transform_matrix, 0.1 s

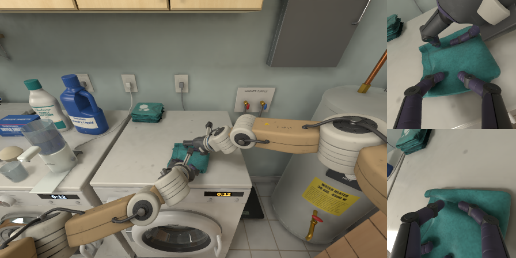R 611 -19 33, 60 44 -67, 8 -87 -49, 24, tips 0 -21 146, 0 20 146. L 525 4 26, 80 -13 -58, -34 -91 -26, 23, tips 0 19 146, 0 -20 147. Base. Head -3 36. Camera 113 -4 492, 81 -4 -58, -5 -100 0
right matrix: 0.798 0.079 0.597 0.611 -0.240 -0.867 0.436 -0.019 0.552 -0.492 -0.674 0.033; gripper: 0.024; thumb: 0.000 -0.021 0.146; index: 0.000 0.020 0.146
left matrix: 0.496 -0.336 0.800 0.525 -0.401 -0.906 -0.132 0.004 0.770 -0.256 -0.585 0.026; gripper: 0.023; thumb: 0.000 0.019 0.146; index: 0.000 -0.020 0.147
base: 0.000 0.000 0.000
head: -0.050 0.621

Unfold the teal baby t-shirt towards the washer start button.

right matrix: 0.799 0.078 0.597 0.611 -0.241 -0.867 0.437 -0.019 0.551 -0.493 -0.673 0.032; gripper: 0.028; index: 0.000 0.024 0.147
left matrix: 0.496 -0.336 0.800 0.525 -0.403 -0.906 -0.131 0.004 0.769 -0.257 -0.585 0.026; gripper: 0.025; thumb: 0.000 0.021 0.146
base: -0.001 -0.006 0.000
